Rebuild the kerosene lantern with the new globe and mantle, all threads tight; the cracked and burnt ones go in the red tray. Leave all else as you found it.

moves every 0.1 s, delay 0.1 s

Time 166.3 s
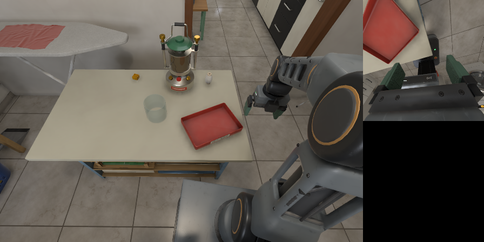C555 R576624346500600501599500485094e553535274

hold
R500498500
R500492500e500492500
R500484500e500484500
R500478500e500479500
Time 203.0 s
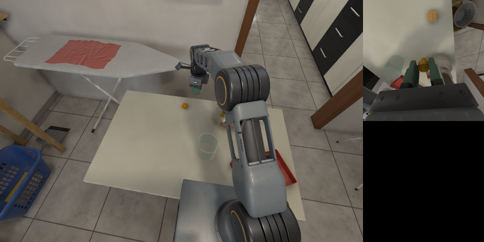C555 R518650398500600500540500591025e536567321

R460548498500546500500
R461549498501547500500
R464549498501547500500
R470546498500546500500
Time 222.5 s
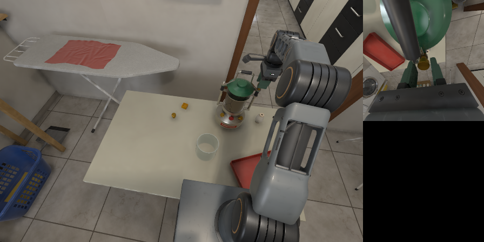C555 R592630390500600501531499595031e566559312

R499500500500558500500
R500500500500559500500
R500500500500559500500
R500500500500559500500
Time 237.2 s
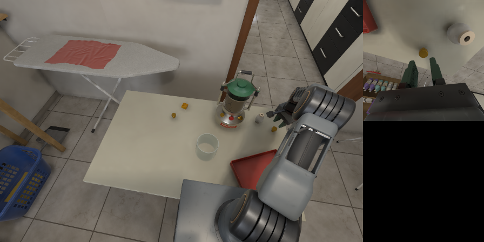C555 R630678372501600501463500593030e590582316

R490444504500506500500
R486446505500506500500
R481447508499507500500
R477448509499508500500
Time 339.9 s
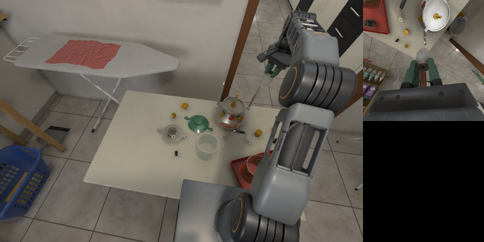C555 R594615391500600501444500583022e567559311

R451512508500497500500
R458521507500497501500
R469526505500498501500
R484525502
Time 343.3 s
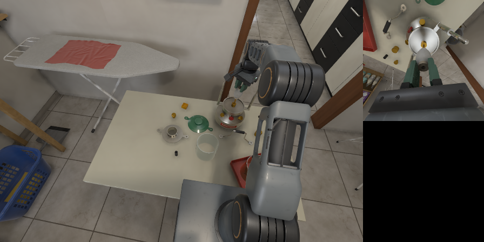C555 R572641395500600501440500580022e558561317

R500505500
R500505500
R500506500
R500505500
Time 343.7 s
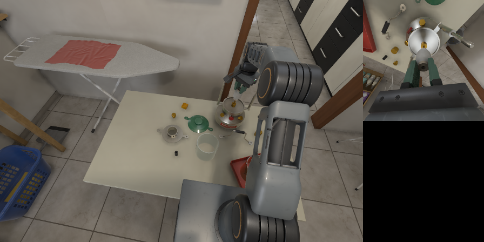C555 R572643395500600500440500580022e558562317

R500505500
R500505500
R500506500
R500506500
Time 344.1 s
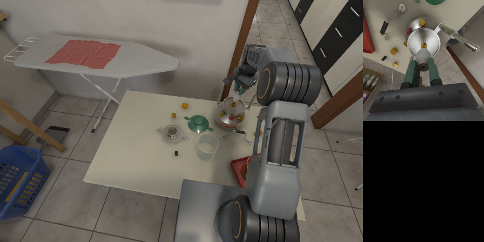C555 R572645395500600501440500580022e558563318

R500506500
R500505500
R500505500
R500505500
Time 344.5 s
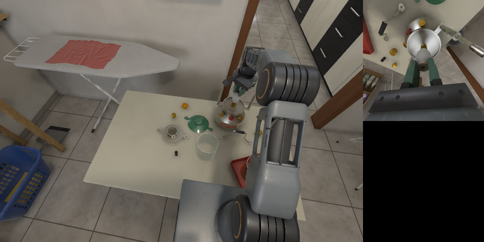C555 R572648395500600500440500580022e559564318

R500506500
R500506500
R500506500
R500505500
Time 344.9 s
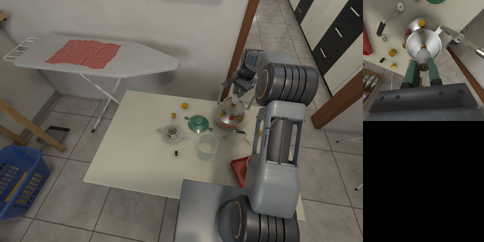C555 R572650395500600501440500580022e559565319

R500505500
R500506500
R500506500
R501506500
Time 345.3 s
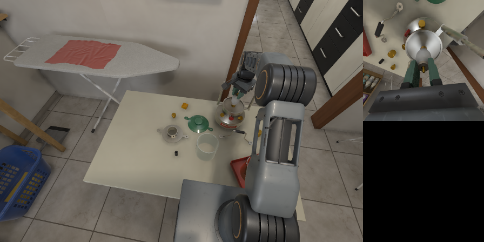C555 R572652395500600501440500580022e559566320

R500500500500500500497
hold
hold
hold
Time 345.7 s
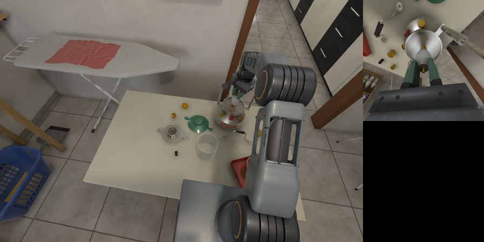C555 R572652395500600501440500580022e559566320

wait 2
R500499499500500500514
hold
R501500500
hold
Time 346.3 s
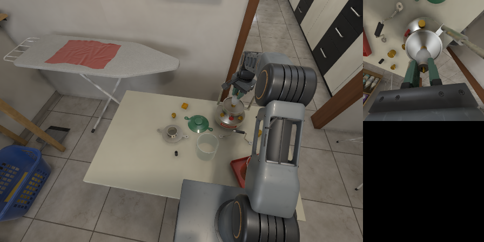C555 R572652395500600501440499580022e559566320

hold
hold
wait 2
R500491500
R500480499500500500506
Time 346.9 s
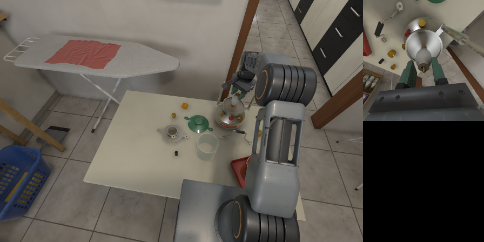C555 R572652395500600501440500580036e559566320

R504469496
R510464492500501500500
R517465487500502500500
R523470482500502500500
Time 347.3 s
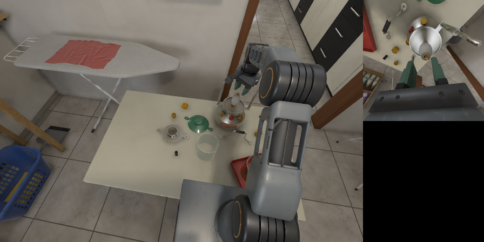C555 R574641393500600501440499580037e559560315

R529477477499502500500
R533485474499502500500
R534496473500502500500
R533506473500502500500
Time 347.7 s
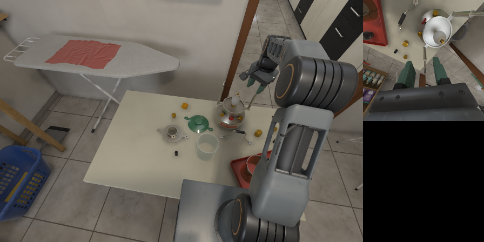C555 R585631384500600500443500582042e563553308

R531517474500502500500
R528525477
R525534480499502500500
R521541484
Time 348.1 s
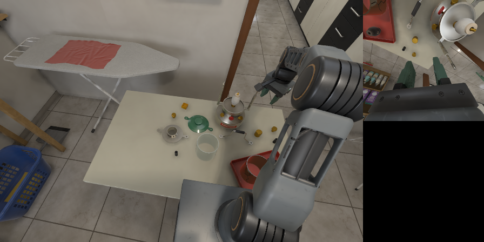C555 R599637373500600501445499583042e568551303

R516549487
R512555490500501500500
R508560493
R505563495
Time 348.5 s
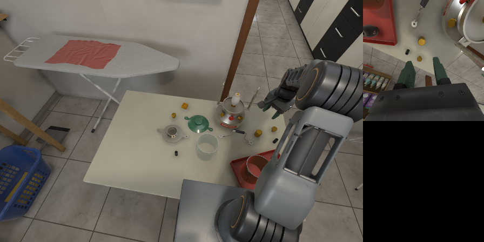C555 R606657368500600500446500584042e574557307

R502558498
R501551499
R500536500501501499500
R500523500
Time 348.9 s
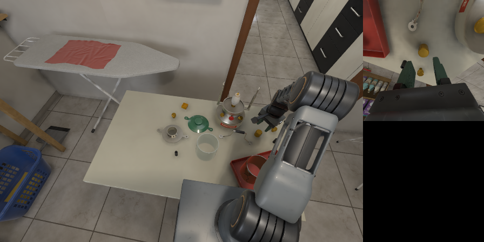C555 R607681366500600500447500585042e580570315

R499512500
R500507500
R500503500
hold
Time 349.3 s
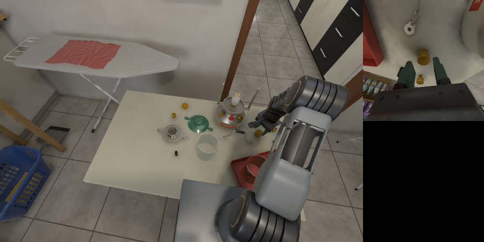C555 R607688366500600501447500585042e581575317

hold
hold
hold
R500507500
R500515500
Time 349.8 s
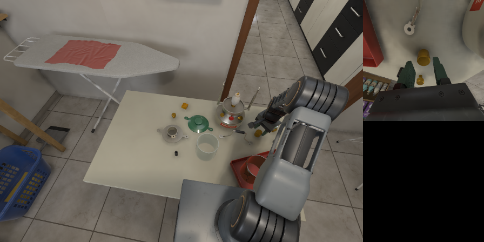C555 R607689366500600501447500585042e581575318

R500516500
R501512500500499500500
R500508500
R500506500
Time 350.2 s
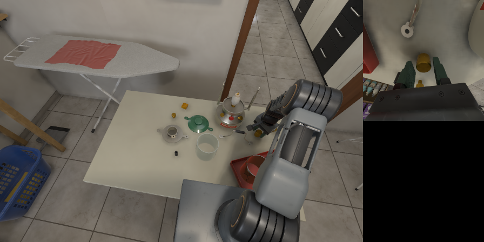C555 R607695366500600500447500585042e582579319

hold
hold
R500500500500500500460
R500500500500500500460
R500500500500500500460
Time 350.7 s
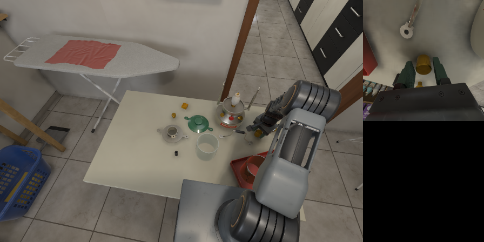C555 R607696366500600501447500585042e582580320

R500500500500500500464
hold
hold
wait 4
R500494500
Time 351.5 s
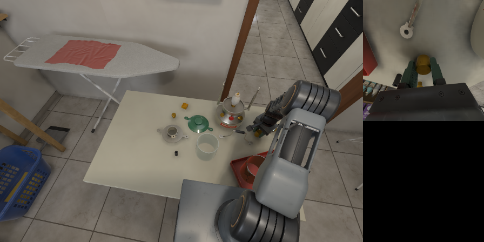C555 R607696366500600500447500585031e582580320

R500485500
R500468500
R500453500
R500442501
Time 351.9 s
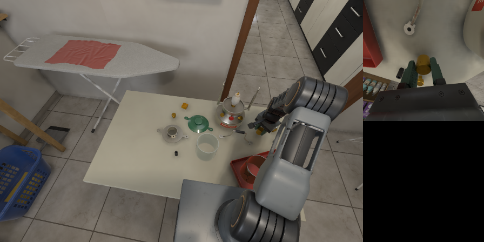C555 R607687366501600501447500585031e581575318

R498438501500499501500
R496438504499497501500
R493439506499495500500
R489443510500494500500
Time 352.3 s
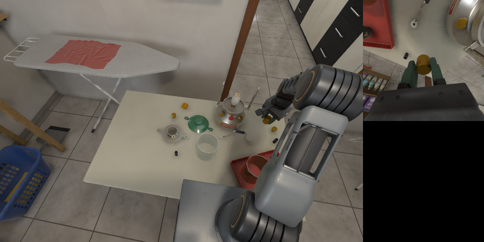C555 R606661367500600500444500583031e576560309

R485448512500494500500
R482454515500493500500
R478459518500492500500
R473466522500491500500
